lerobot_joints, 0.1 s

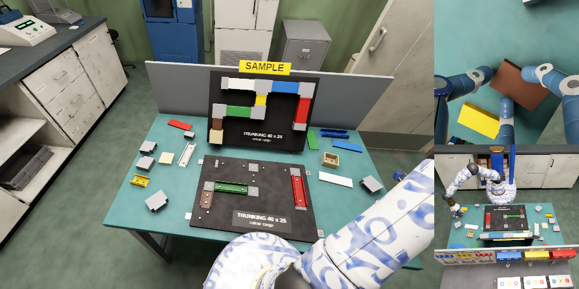R joints 47 42 -15 91 22 59 32, 347 -382 883, 5 21 -98, -26 -94 -21, 38, tips 0 -26 147, 23 13 147, -24 14 147. Torso joints 531. Base. Camera 17 160 1552, 65 8 -76, 12 -99 0
{"j1.pos": 47.1, "j2.pos": 42.2, "j3.pos": -15.4, "j4.pos": 91.2, "j5.pos": 22.5, "j6.pos": 58.7, "j7.pos": 32.4, "grip.pos": 26, "thumb_x.pos": 0.0, "thumb_y.pos": -25.7, "thumb_z.pos": 147.0, "index_x.pos": 23.4, "index_y.pos": 13.4, "index_z.pos": 147.1, "middle_x.pos": -24.1, "middle_y.pos": 13.8, "middle_z.pos": 146.8, "t1.pos": 531.1, "forward.pos": 0.0, "left.pos": 0.0, "turn_left.pos": 0.0}

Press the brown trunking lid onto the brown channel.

{"j1.pos": 47.1, "j2.pos": 42.4, "j3.pos": -15.3, "j4.pos": 91.2, "j5.pos": 22.5, "j6.pos": 58.6, "j7.pos": 32.4, "grip.pos": 11, "thumb_x.pos": 0.0, "thumb_y.pos": -19.7, "thumb_z.pos": 147.0, "index_x.pos": 17.4, "index_y.pos": 10.4, "index_z.pos": 147.1, "middle_x.pos": -18.1, "middle_y.pos": 9.8, "middle_z.pos": 146.8, "t1.pos": 531.0, "forward.pos": 0.0, "left.pos": 0.0, "turn_left.pos": 0.0}
